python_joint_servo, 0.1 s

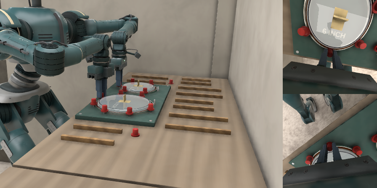R joints 80 13 -85 112 -98 96 105, 335 18 42, 1 0 -100, 13 99 0, 16. L joints 103 65 -110 140 -93 81 89, 295 225 42, 0 0 -100, 26 -97 0, 17. Torso joints 278. Base. Camera 988 -949 372, -42 86 -27, 89 45 3
right.servo_j([1.398, 0.235, -1.487, 1.949, -1.718, 1.670, 1.832])
right.gripper.move(0.016)
left.servo_j([1.798, 1.143, -1.918, 2.451, -1.625, 1.411, 1.558])
left.gripper.move(0.017)
torso.move(0.278)
base.move(0.000, 0.000, 0.000)

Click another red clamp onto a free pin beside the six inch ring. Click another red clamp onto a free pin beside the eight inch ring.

right.servo_j([1.399, 0.235, -1.484, 1.955, -1.716, 1.671, 1.835])
right.gripper.move(0.000)
left.servo_j([1.800, 1.143, -1.915, 2.450, -1.619, 1.415, 1.559])
left.gripper.move(0.000)
torso.move(0.280)
